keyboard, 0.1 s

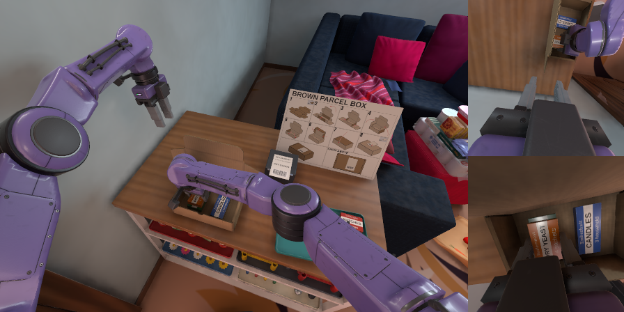R -133 685 417, 7 98 19, 95 0 -32, 53. L -217 412 524, 14 99 -9, -32 -4 -95, 38. Base. Head -2 48. Camera 1530, 0 75 67, 100 0 0

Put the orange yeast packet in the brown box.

R> z12
